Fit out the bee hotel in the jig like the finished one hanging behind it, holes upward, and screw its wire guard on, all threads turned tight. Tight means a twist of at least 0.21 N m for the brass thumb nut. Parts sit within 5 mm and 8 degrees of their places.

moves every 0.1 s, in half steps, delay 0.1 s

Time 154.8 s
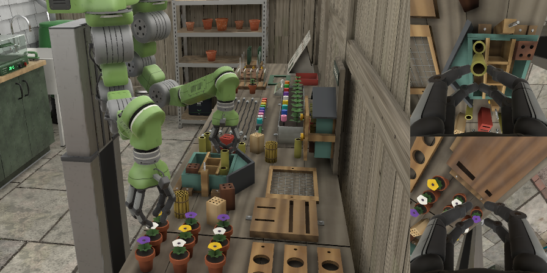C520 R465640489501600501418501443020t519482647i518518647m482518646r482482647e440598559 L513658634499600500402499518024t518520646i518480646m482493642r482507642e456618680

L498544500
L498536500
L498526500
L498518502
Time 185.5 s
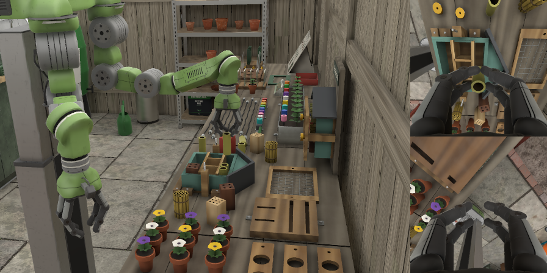C520 R427640480501600500418501443020t519482647i518518647m482518646r482482647e402597550 L515646648500600499598500482000t518510643i518495641m482480646r482520646e444603669

hold
hold
hold
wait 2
L499498504
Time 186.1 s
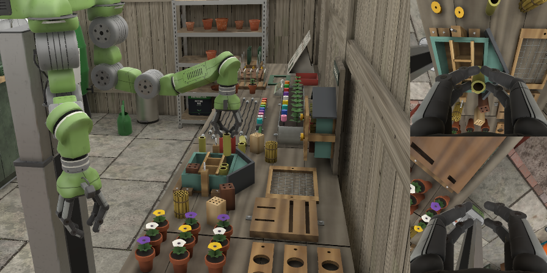C520 R427640480501600501418501443020t519482647i518518647m482518646r482482647e402597550 L515646648500600499598500482000t518510643i518495641m482480646r482520646e444603669

hold
hold
hold
L499504504500498500500
L499510506502498502500
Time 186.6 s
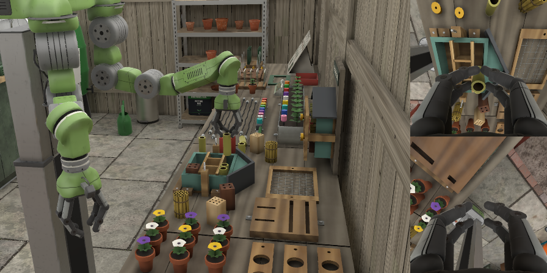C520 R427640480501600501418501443020t519482647i518518647m482518646r482482647e402597550 L515646648500600499598500483000t518510643i518495641m482480646r482520646e444603669

L499514506
L499516504
L498518502
L498522502
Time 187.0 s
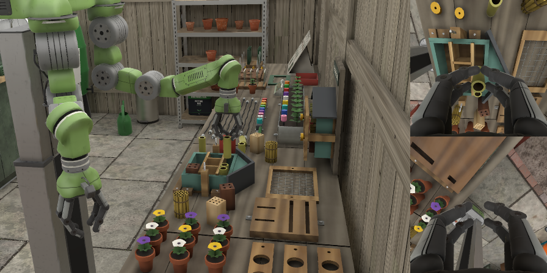C520 R427640480501600500418501443020t519482647i518518647m482518646r482482647e402597550 L515650649499600500599501483000t518510643i518495641m482480646r482520646e444605669

L498524502
L498530502
L498536502
L498542500
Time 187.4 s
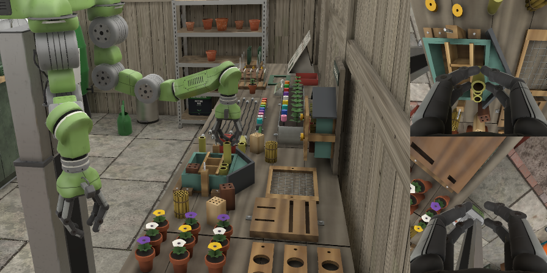C520 R427640480501600501418501443020t519482647i518518647m482518646r482482647e402597550 L515656649499600500599501483000t518510643i518495641m482480646r482520646e443609669

L498544498
L498544500
L498538500
L498526502
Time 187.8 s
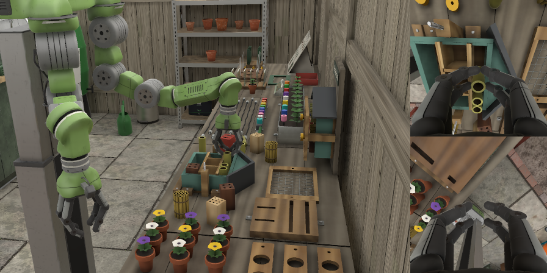C520 R427640480501600500418501443020t519482647i518518647m482518646r482482647e402597550 L515666648499600500599501483000t518510643i518495641m482480646r482520646e443613669

L498516502
L498510502
hold
L498500502
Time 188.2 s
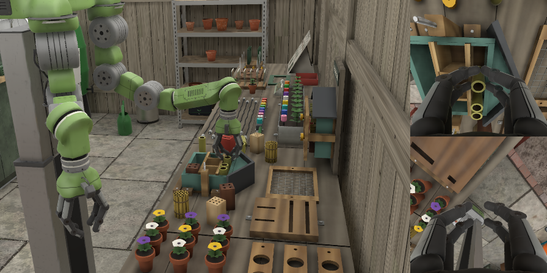C520 R427640480501600500418501443020t519482647i518518647m482518646r482482647e402597550 L516668648499600500599501483000t518510643i518495641m482480646r482520646e442614669

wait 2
Lt500502501i500497501m500512496r500487496
Lt500512503i500485504m500501499r500499499
Lt500523503i500473505m500487500r500513500
Lt500523502i500472503m500483500r500517500
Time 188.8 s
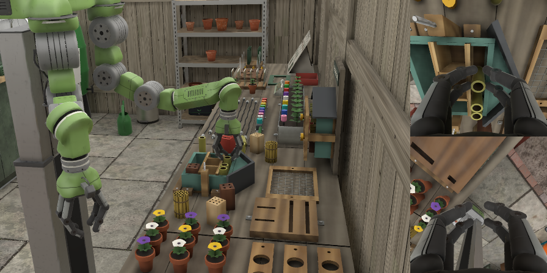C520 R427640480501600500418501443020t519482647i518518647m482518646r482482647e402597550 L516668648499600500599501483035t518527646i518476646m482474646r482526646e442614669

Li500481502m500484501r500516501
Lm500492500r500509500
Lr500503500
Li500499500
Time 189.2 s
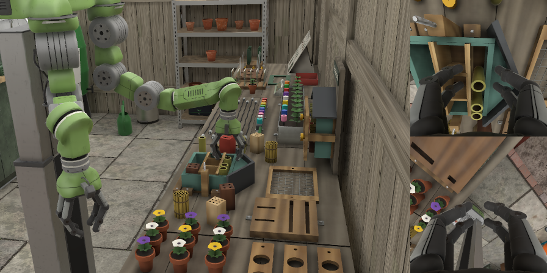C520 R427640480501600500418501443020t519482647i518518647m482518646r482482647e402597550 L516668648499600500599501483058t518537646i518463647m482462646r482538647e442614669

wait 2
L498492502
L498478502
L506472521500504500500
L522476551500510500500
